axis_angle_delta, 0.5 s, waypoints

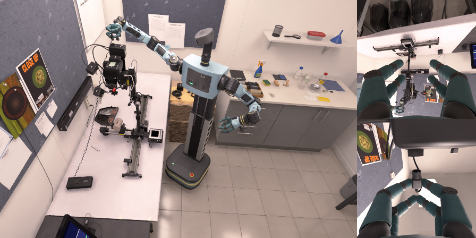R 389 -545 896, 85 52 3, -52 85 2, 11, tips 19 -13 130, 19 14 131, -19 5 127, -19 -4 127. L 266 300 461, 27 -74 -62, 94 34 0, 50, tips 19 33 131, 19 -33 131, -19 -33 131, -19 33 131. Base. Camera 1325 539 1461, -64 -35 -68, -55 83 8

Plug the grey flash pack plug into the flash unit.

right position: 0.2 0.2 -1.3; rotation: -0.51 0.79 0.33 0.2; gripper: 0.0; thumb: -0.1 1.3 -0.5; index: 0.0 -2.6 -1.4; middle: 0.0 -1.4 -0.7; ring: 0.0 1.4 -0.8
left position: 0.0 0.0 0.0; rotation: -0.88 0.44 0.18 0.1; gripper: 5.0; index: 0.0 0.1 0.0; middle: 0.0 0.0 0.0; ring: 0.0 0.0 0.0
base: 0.0 0.0 0.0
